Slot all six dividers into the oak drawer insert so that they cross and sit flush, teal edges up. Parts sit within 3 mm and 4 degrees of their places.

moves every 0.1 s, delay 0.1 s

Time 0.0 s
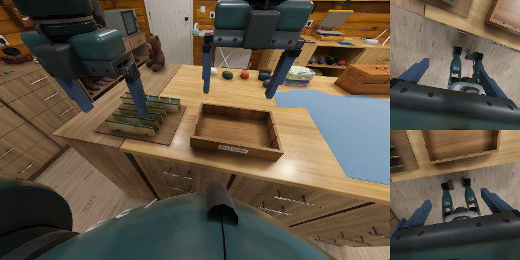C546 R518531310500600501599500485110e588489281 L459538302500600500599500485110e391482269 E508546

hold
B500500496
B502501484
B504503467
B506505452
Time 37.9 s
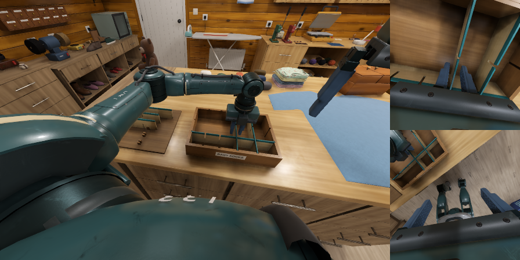C545 R561532287500600501585500447110e609493231 L540598347501600500599499485024e466543341 E532546

Re501503501 L474464504500493500500
L460477506499487501500
L453488508499483500500
L450499507500481500500
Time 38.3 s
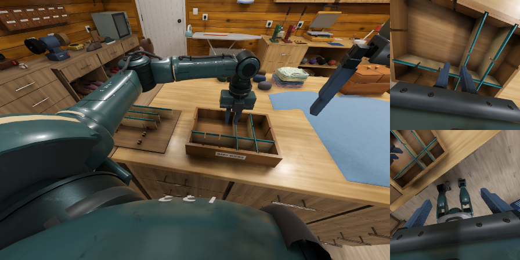C546 R561531287500600501585500447110e609493231 L533585348502600500600498492024e456534342 E532546

L452500507500480500500
L452500507500480500500
L452499508499480500500
L452500508499480501500
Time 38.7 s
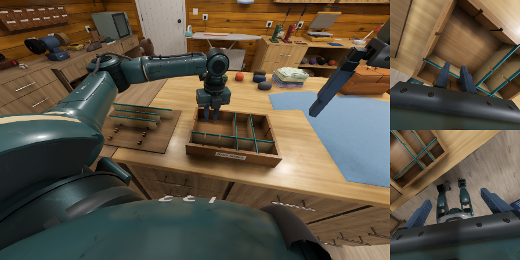C545 R561532287500600501585500447110e609493231 L513584351502600500598498519024e436536341 E532546

L452500507499480501500
L452500507500480500500
L453499507500480500500
L453500507500480501500
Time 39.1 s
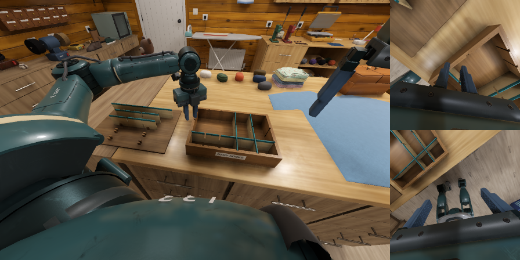C545 R561532287500600501585500447110e609493231 L493584354501600500589499546024e418536335 E532546

L453500507500480501500
L452500508500480500500
L452500508500480500500
L452500507499480500500
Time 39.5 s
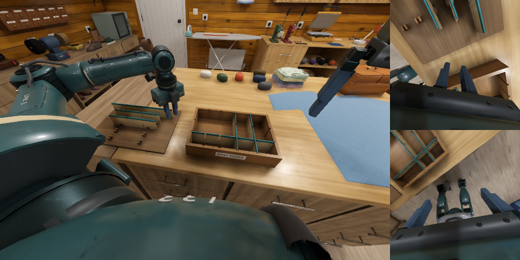C545 R561532287500600501585500447110e609493231 L470584357501600500569499572024e403536325 E532546

L453500507500480500500
L453499508500480500500
L452500508500480501500
L452500508500480501500
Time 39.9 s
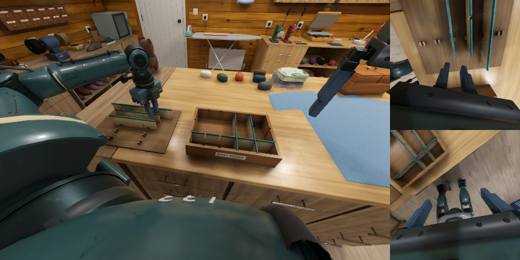C545 R561532287500600501585500447110e609493231 L450584360501600500545499589024e392535314 E532546

L452503508500482500500
L452506508500485500500
L459511506500489500500
L474515504500494500500
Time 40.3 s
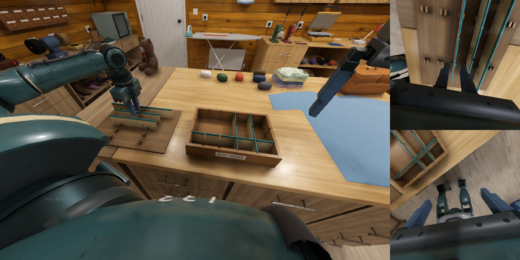C545 R561532287500600501585500447110e609493231 L433584363501600501523499597024e385534304 E532546

L488514502
L496507501
hold
hold
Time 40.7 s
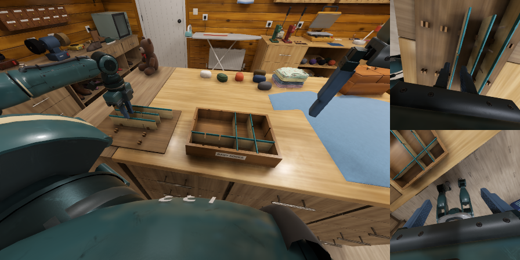C546 R561532287500600501585500447110e609493231 L423590364501600500516499599024e383534301 E532546

L501506501500500501500
L502513501
L501519501
L501520500500500500494
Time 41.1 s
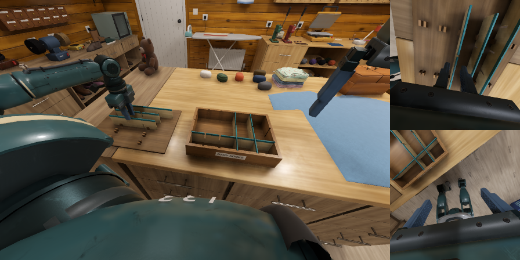C545 R561532287500600501585500447110e609493231 L423592364500600501516499599024e384534301 E532546

L500518500
L500514500
L500508500
hold
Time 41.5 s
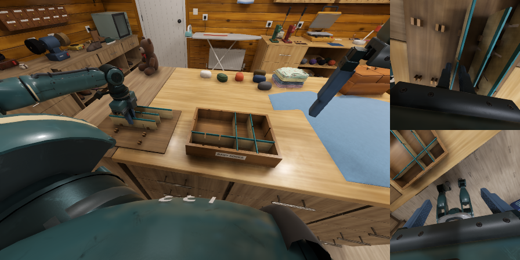C545 R561532287500600501585500447110e609493231 L423599364500600501516499599018e384534302 E532546

hold
L500499500500500500482
hold
hold
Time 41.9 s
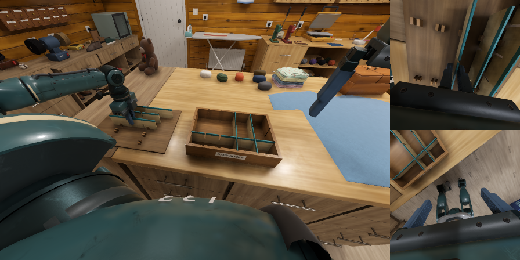C545 R561532287500600501585500447110e609493231 L423600364500600501516499599009e384534302 E532546

hold
hold
hold
L500491500
L500479500e498502498
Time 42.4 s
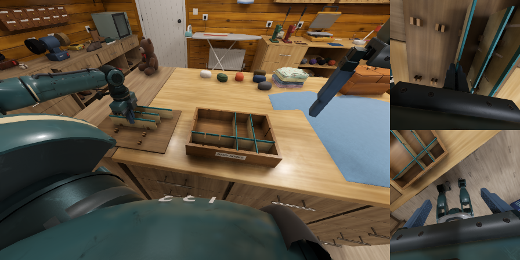C545 R561532287500600501585500447110e609493231 L423600364500600501516499599003e384534302 E532546

L499465500e498502498
L502455500e499501501
L512454499500503500500e504500507
L525460497500507501500
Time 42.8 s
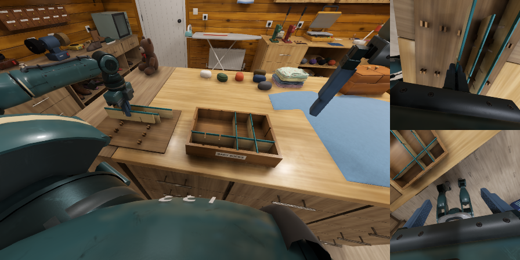C545 R561531287500600501585500447110e609493231 L423589364500600501516499599003e383534301 E532546

L534474496500513501500
L539487495500517500500
L540496494499519499500
L540500494499519500500
